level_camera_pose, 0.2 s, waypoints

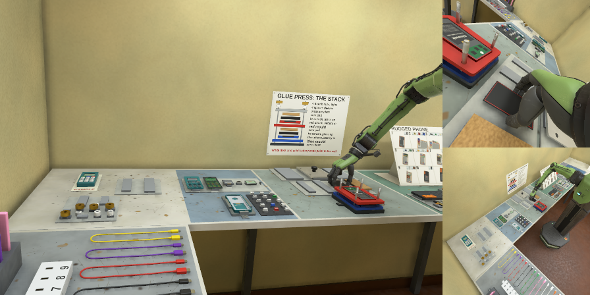R 566 460 1401, -1 100 0, -97 -1 -23, 55, tips 15 12 125, 24 82 126, 6 82 126, -10 40 61. Base. Camera 478, 2 23 97, 100 -7 0
R641615600499600500403499477055t500500500i500500500m500500500r500500500 B500500500

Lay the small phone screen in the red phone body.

R642615600499600500403499477040t500506500i499497500m500497500r500501499
